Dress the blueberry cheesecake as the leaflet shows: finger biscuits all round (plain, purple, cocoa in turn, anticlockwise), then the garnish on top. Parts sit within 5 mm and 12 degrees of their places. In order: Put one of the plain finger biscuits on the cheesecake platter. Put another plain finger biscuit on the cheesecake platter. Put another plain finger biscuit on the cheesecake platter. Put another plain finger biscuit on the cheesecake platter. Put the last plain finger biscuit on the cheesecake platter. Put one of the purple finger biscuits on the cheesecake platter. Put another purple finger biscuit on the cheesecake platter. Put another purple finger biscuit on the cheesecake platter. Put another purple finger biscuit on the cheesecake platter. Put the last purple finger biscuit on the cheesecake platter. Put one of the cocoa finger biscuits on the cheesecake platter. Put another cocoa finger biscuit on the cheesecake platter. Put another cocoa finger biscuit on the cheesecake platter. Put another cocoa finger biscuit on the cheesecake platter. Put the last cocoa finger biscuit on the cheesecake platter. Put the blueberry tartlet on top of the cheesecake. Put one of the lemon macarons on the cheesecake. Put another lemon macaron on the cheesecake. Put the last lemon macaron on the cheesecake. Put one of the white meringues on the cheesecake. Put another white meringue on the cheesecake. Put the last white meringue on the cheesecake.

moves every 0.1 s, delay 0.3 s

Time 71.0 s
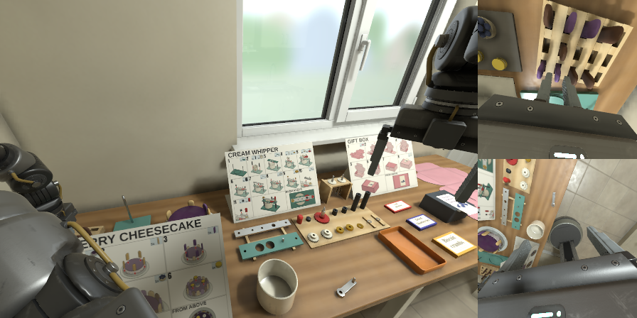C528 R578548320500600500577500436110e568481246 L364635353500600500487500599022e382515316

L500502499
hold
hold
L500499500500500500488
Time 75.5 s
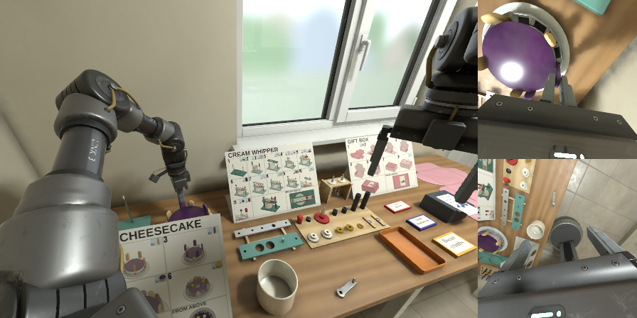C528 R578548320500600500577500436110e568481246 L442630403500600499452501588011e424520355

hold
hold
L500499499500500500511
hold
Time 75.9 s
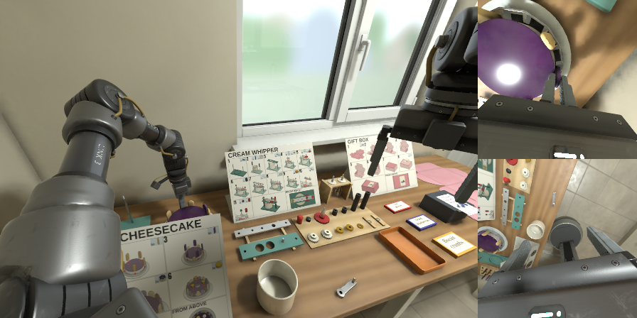C528 R578548320500600500577500436110e568481246 L442636403500600499452500588011e425524357

hold
L500500500
L501498500
L501486500
L498474499
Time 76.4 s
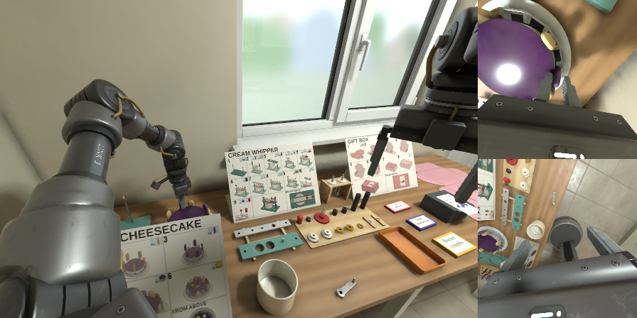C528 R578548320500600500577500436110e568481246 L442636403500600499452500588022e425524357

L488470491500501500500
L475475480500503500500
L462486471500505500500
L455495466500506500500
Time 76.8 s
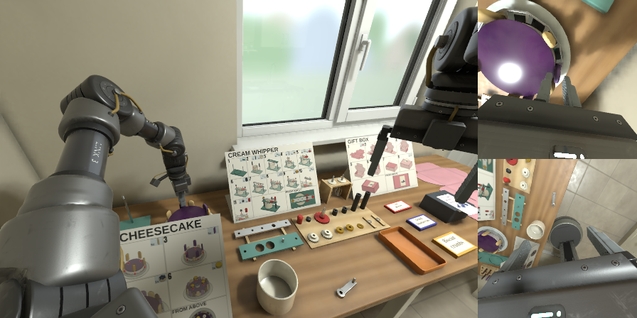C528 R578549320500600500577500436110e568481246 L441629402500600500452500588022e423519354

L451500463500506500500
L452501462499507500500
L452500463499507500500
L452500463499507501500
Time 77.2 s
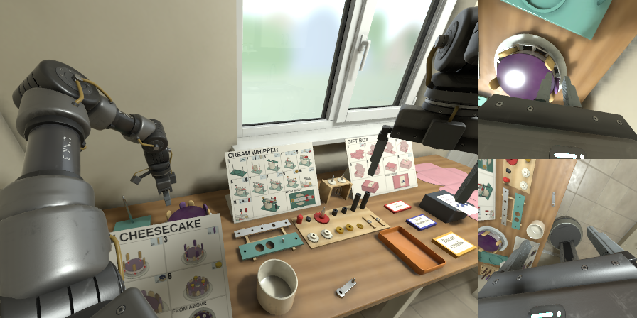C528 R578548320500600500577500436110e568481246 L427624391500600500458500591022e407514343

L451499463500507501500
L451500463500507501500
L451499463500506500500
L452500463499506500500
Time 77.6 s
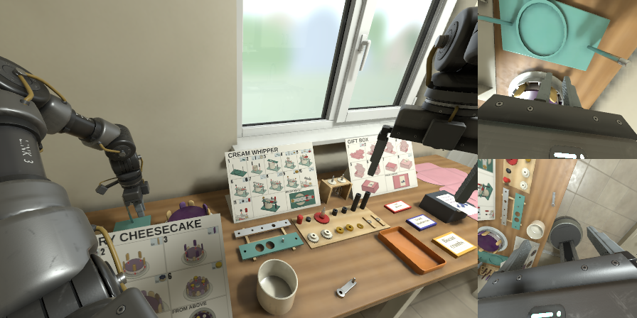C528 R578548320500600500577500436110e568481246 L410624378501600500466500594022e398511333

L452499463499507500500
L452500463500507500500
L452502464500507500500
L453506465500506501500
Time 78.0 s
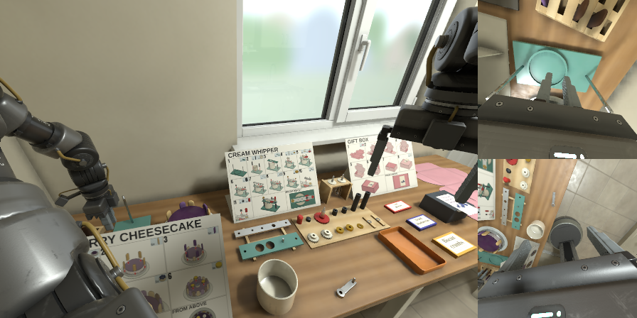C528 R578548320500600500577500436110e568481246 L389624362500600500476500597022e390505319

L463513472500505501500
L475518481
L488515490
hold
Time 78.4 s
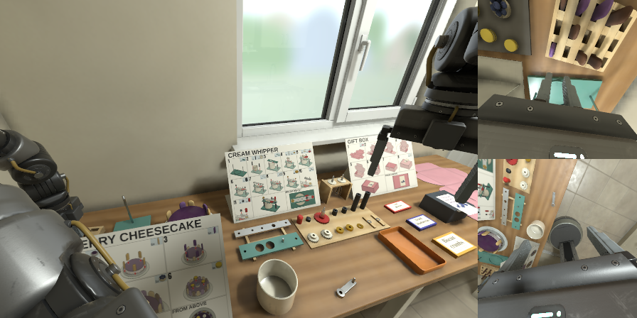C528 R578548320500600500577500436110e568481246 L370626348500600500485500599022e386505312

hold
hold
hold
hold
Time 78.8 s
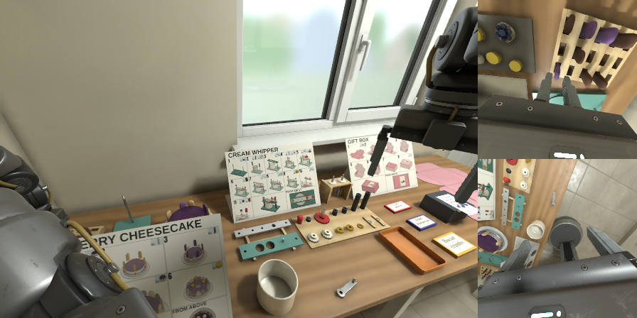C528 R578548320500600500577500436110e568481246 L365631344500600500486500599022e384508312

L500508500
L500514500500501500500
L500517500
L499514501
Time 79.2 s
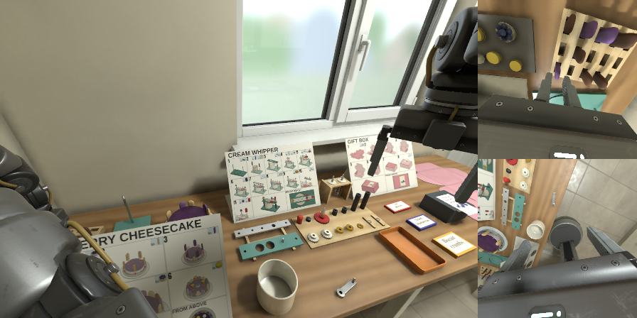C528 R578548320500600500577500436110e568481246 L365631344500600500486500599022e384508312

L500510500
L500505500
hold
hold
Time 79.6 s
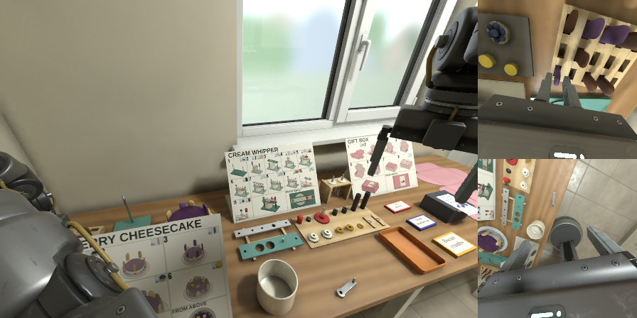C528 R578548320500600500577500436110e568481246 L365637344500600500487500599022e382512314

L500500499500500500488
hold
hold
hold
L500497500
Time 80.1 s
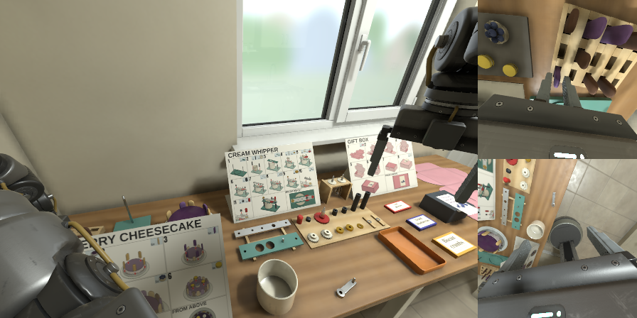C528 R578548320500600500577500436110e568481246 L365638344500600500487500599022e382513314

L500486500
L500473500500499500500
L500461500500493500500
L502456500500486500500
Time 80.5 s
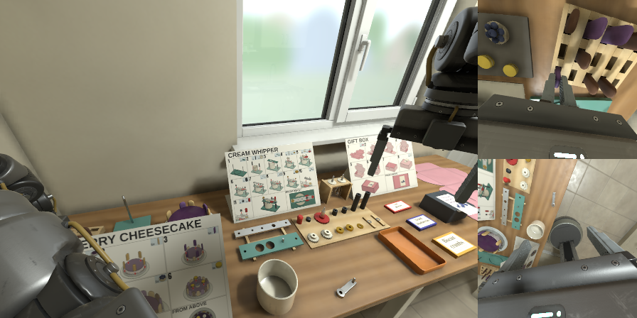C528 R578548320500600500577500436110e568481246 L365637344500600500487500599011e382513314

L507458503500481500500
L512465506500480500500
L521476512500479499500
L528485515499479499500
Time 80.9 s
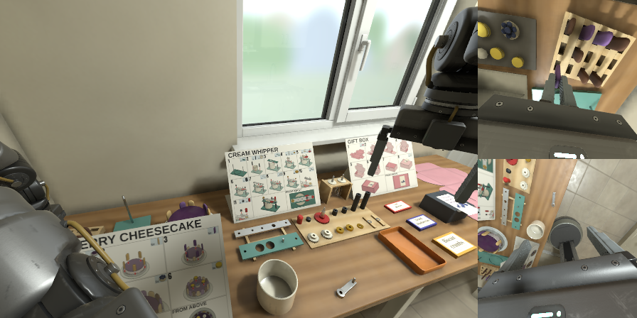C528 R578548320500600500577500436110e568481246 L366622344500600500475500597011e387501308

L531493517499479500500
L533496518500479500500
L533499519500479500500
L534500518500479500500
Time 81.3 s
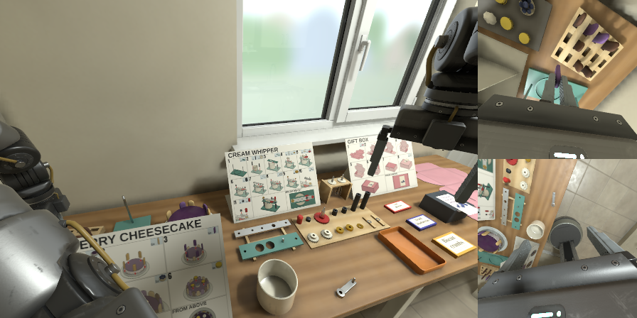C528 R578548320500600500577500436110e568481246 L373614348500600500452500588011e390497307

L534500518500479500500
L534500518500480500500
L533500518500480499500
L533500518501479499500
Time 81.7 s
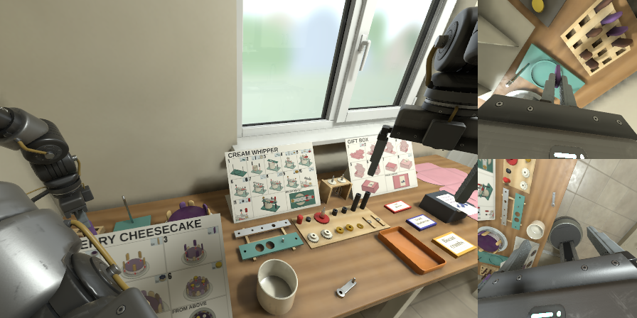C528 R578548320500600500577500436110e568481246 L387613356500600499426500567011e393497312

L533500518501479500500
L534499518500479500500
L534500518500479500500
L534500519500479500500
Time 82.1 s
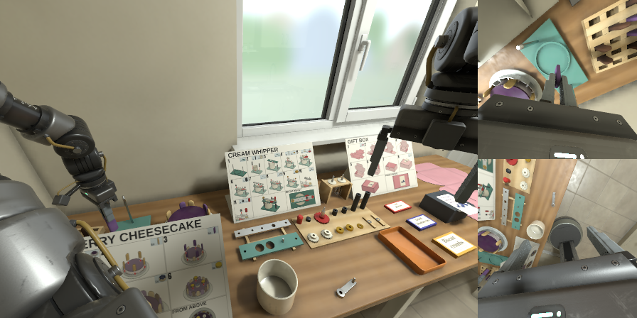C528 R578548320500600500577500436110e568481246 L400613364501600500410501544011e395499318

L533500519500479500500
L533500518500479500500
L534500518500479500500
L534502518500480500500
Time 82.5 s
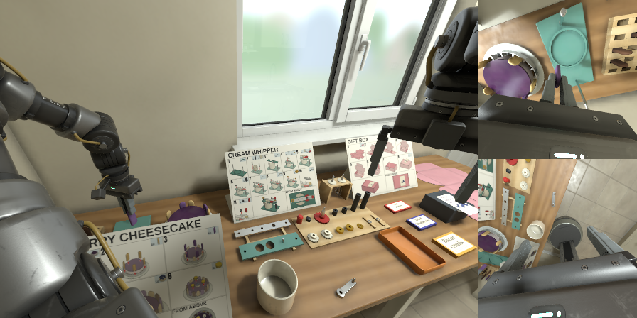C528 R578548320500600500577500436110e568481246 L414613371500600500401500517011e398502326

L531507516500484499500
L525511513501489499500
L515509508501494500500
hold
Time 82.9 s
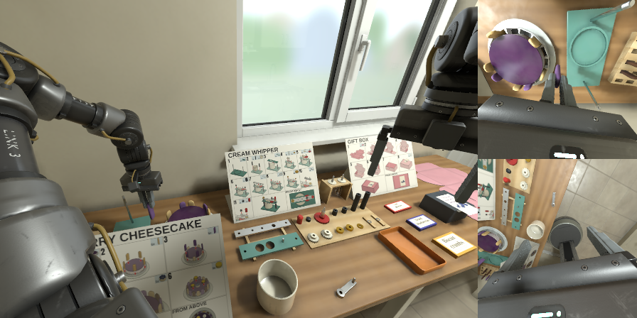C528 R578548320500600500577500436110e568481246 L427613378500600500401500489011e404506334

hold
hold
hold
L500511499
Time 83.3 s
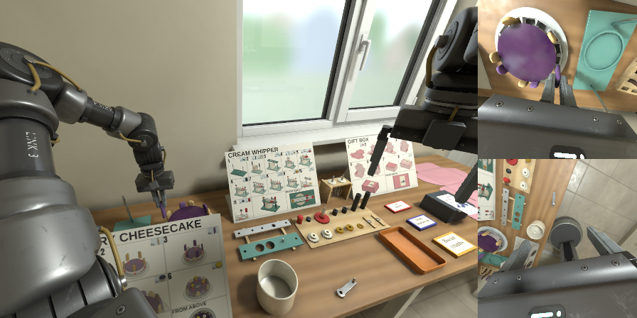C528 R578549320500600500577500436110e568481246 L432616381500600500402500482011e406508338

L500522499499500500500
L500531499
L500532500e501519513
L500530499
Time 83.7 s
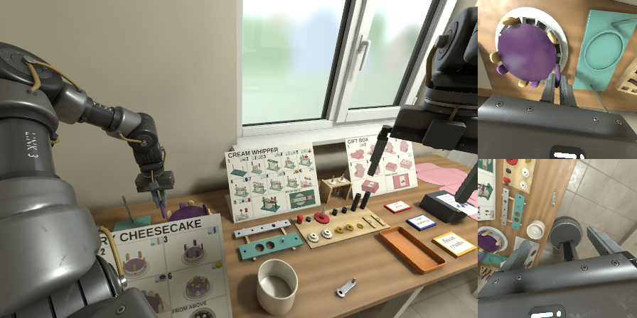C528 R578548320500600500577500436110e568481246 L432619381500600501402500482011e405511339

L500525499
L500518500
L500512500
L500507500
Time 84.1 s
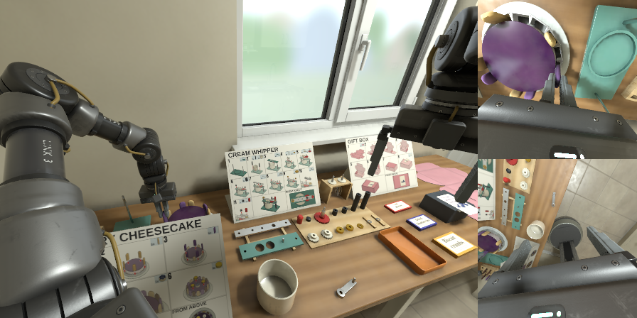C528 R578548320500600500577500436110e568481246 L432631381500600499402500482011e405518344

hold
hold
hold
hold
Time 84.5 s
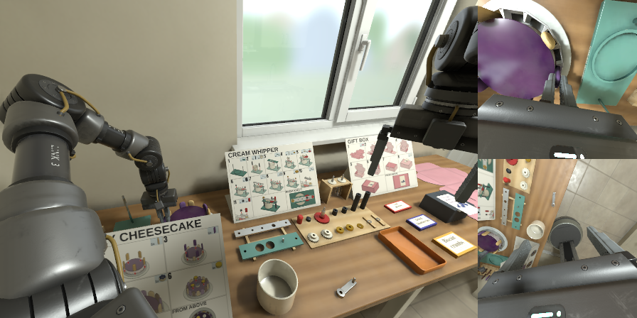C528 R578548320500600500577500436110e568481246 L432635381500600500402500482011e405521345

L500500500500500500511
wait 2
L500499499
L500497499
L500486500
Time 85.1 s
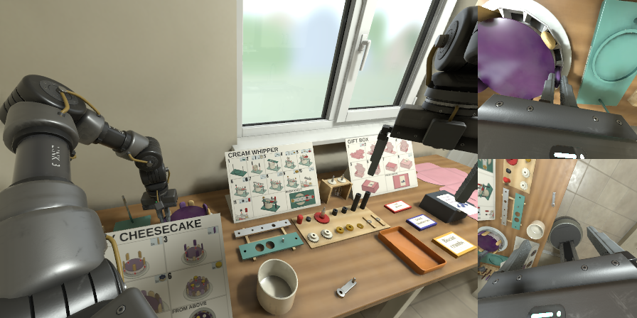C528 R578548320500600500577500436110e568481246 L432635381500600500402500482019e405521346

L498474500
L487470497500505500500
L474475493500511500500
L464486491500516500500
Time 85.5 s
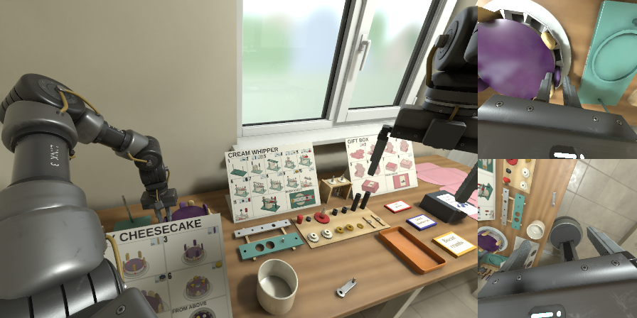C528 R578548320500600500577500436110e568481246 L432632381500600500402500482022e405518343

L460495491500519500500
L459500490500521500500
L459500490500522500500
L459499490500522501500
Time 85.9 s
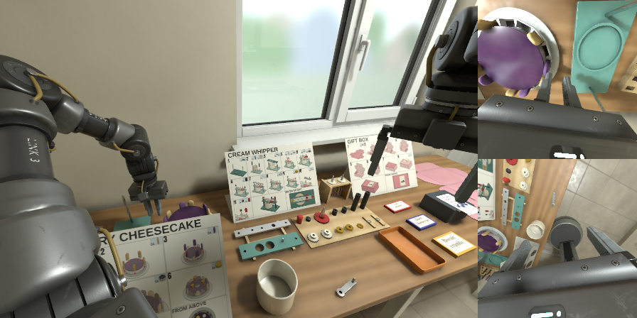C528 R578548320500600500577500436110e567481246 L423624379500600500400500494022e401512337

L459499490500521501500e496492489
L459500490500521500500e497493491
L459500491500521500500e496495491
L459500491500522500500
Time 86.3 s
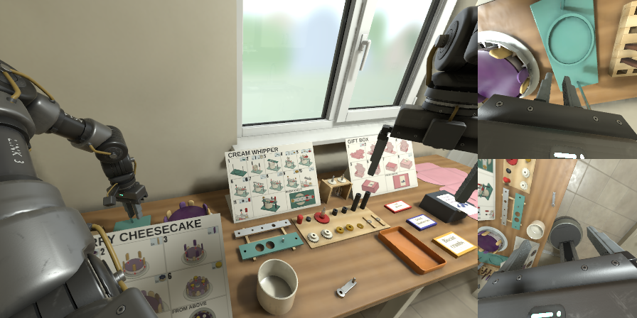C528 R578548320500600500577500436110e568481246 L405624375500600500404500527022e396509330

L459500490500522500500
L459499490500522500500
L459499490500521501500
L460500491500521501500
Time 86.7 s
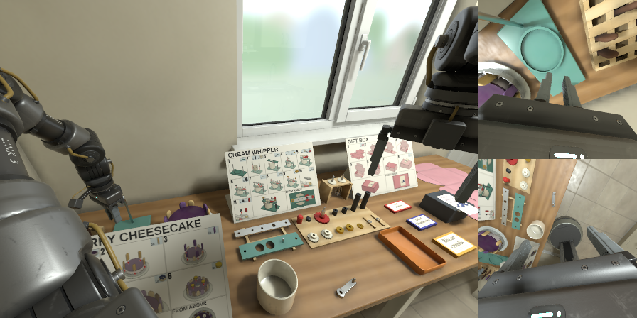C528 R578548320500600500577500436110e568481246 L389624371501600500416501553022e394507326

L460500490500522500500
L459500490500522500500
L460500490500521500500
L459500490500521500500
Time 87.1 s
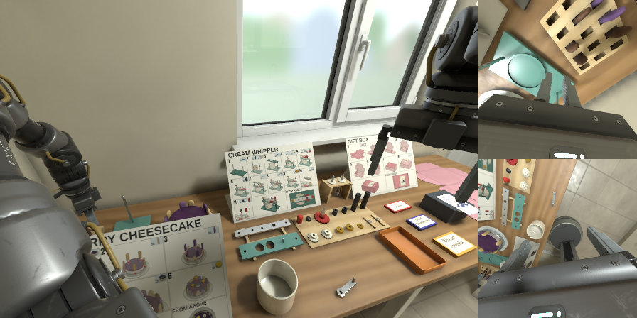C528 R578548320500600500577500436110e568481246 L373624367500600499435500576022e392508325

L460501491500521500500
L459503490500522500500
L461507490500521500500
L466513492500516501500
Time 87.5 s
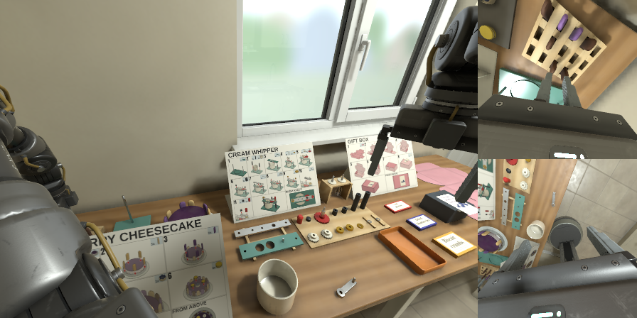C528 R578548320500600500577500436110e568481246 L359624363500600499456501590022e391510324

L475519494501510501500
L486515497501505500500
L495506499500502500500
hold
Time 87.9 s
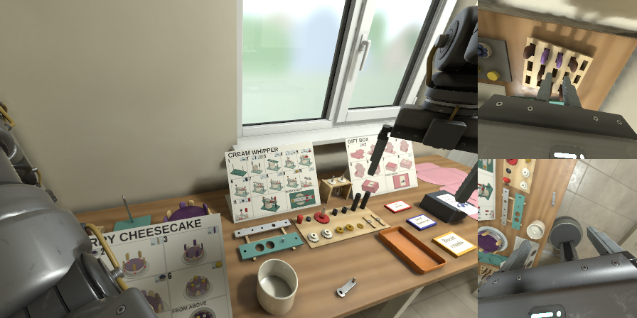C528 R578548320500600500577500436110e568481246 L343628360500600499484501599022e386519325

L501499499
hold
L500504500
L500511500
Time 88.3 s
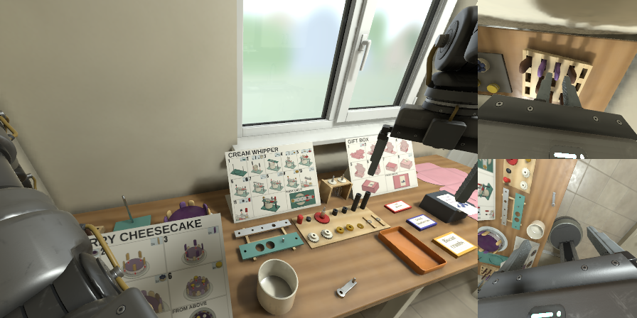C528 R578548320500600500577500436110e568481246 L340630359500600499487501599022e385521326

L501516500
L501515500
L500511500
L500507499
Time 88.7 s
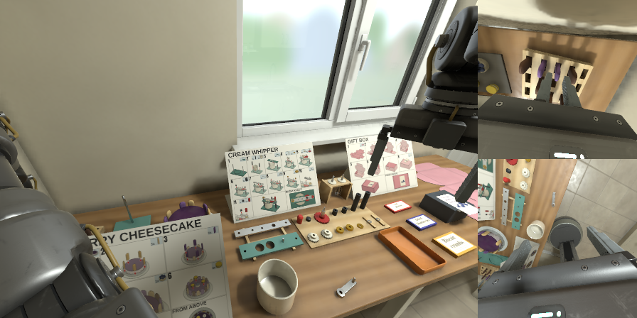C528 R578548320500600500577500436110e568481246 L340633359500600499487501599022e384524326

L500503499
hold
hold
L500500500500500500488
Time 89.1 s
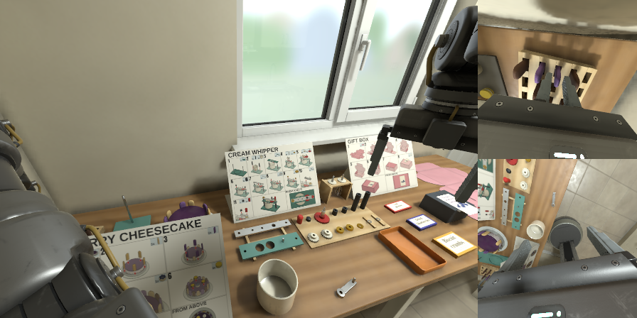C528 R578548320500600500577500436110e568481246 L340637359500600499487501599022e383526327

hold
hold
hold
L500492500
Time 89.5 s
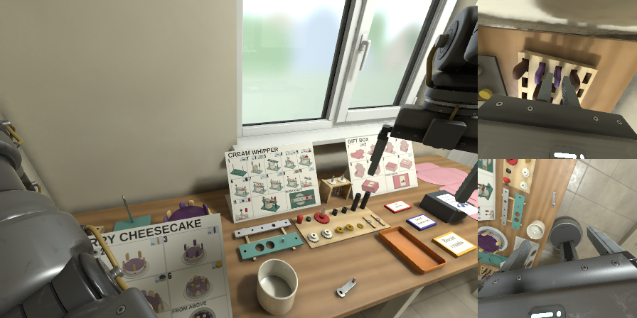C528 R578548320500600500577500436110e568481246 L340637359500600499487501599012e383526327

L500479500
L501463500
L502450499501501500500
L511448500500503500500
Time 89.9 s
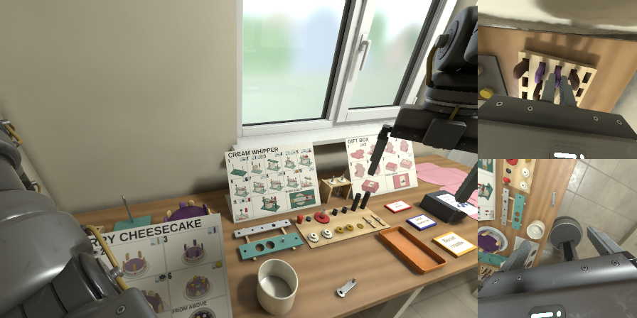C528 R578548320500600500577500436110e568481246 L340634359500600499487501599011e384524326

L527457500500504500500
L543472502500504500500
L554486503500503500500
L559495503500503500500e524474499
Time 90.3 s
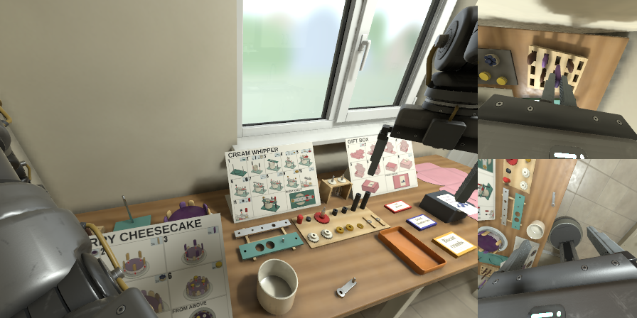C528 R578548320500600500577500436110e568481246 L343618359500600500489500599011e388513324

L560499502500504499500
L559499502500504499500
L559500502499504499500
L560500503499504500500
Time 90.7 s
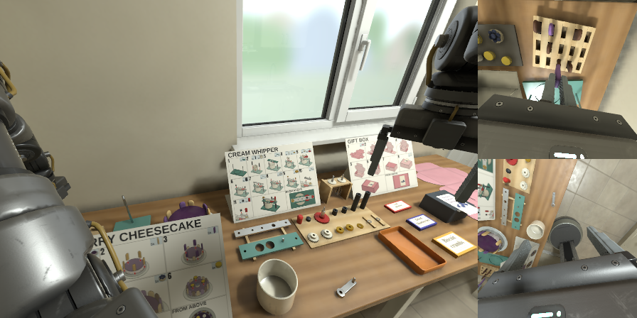C528 R578548320500600500577500436110e567481246 L367612360499600501495499600011e401498323

L560500503500504500500
L560499502500504500500
L560500501500504499500e510493500
L559500502500504499500e496499496
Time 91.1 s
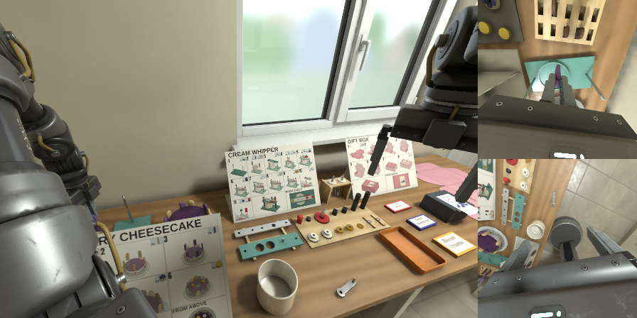C528 R578548320500600500577500436110e567481246 L390612362499600500500500600011e410492325

L559500503500504499500e487505497
L559500503500504500500e487511503
L559500503500503500500e488515509
L560500502500503499500e493519516
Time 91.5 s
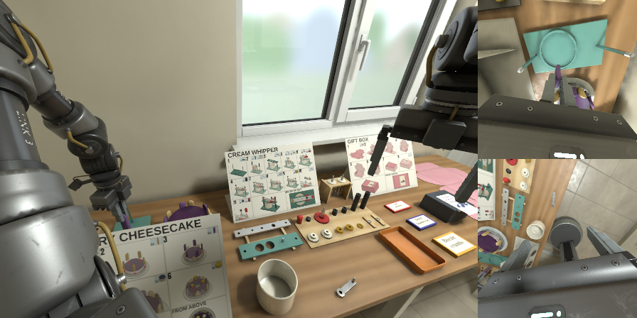C528 R578548320500600500577500436110e567481246 L411612362499600500505500600011e412490325

L560500502500504499500e509513522
L553504502e522508525
L543510502500502500500e525508525
L528511501
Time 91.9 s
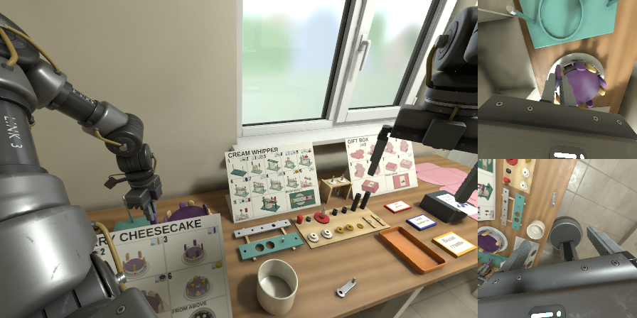C528 R578548320500600500577500436110e568481246 L437613364500600500511500599011e410496330

L513507500
hold
hold
hold
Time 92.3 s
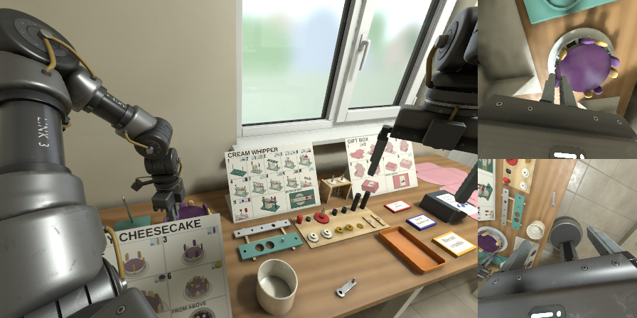C528 R578549320500600500577500436110e567481246 L449616364499600500512500599011e417499338

L500510500
L500521501
L499531500
L499533501
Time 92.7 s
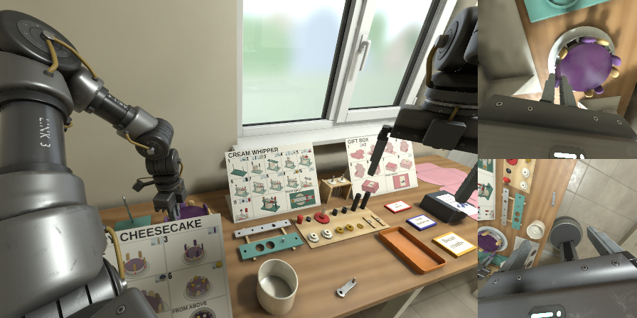C528 R578548320500600500577500436110e568481246 L450616364500600500512500599011e417499338

L500530500
L500525500
L501518499
L500514499
